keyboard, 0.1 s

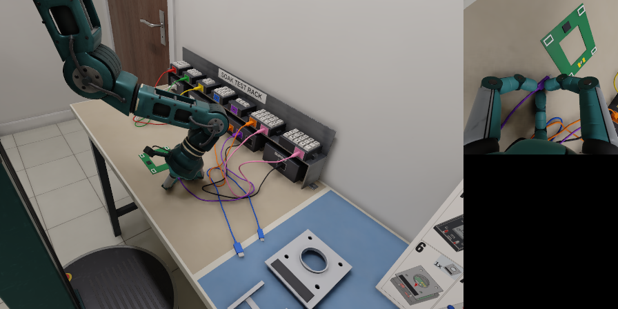R -105 550 605, -25 87 42, 52 -25 82, 14, tips 0 -16 136, 13 8 137, -13 8 136. Base. Camera 554, 6 60 80, 100 -9 0

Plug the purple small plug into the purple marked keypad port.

> x9 thumb 0 1 0
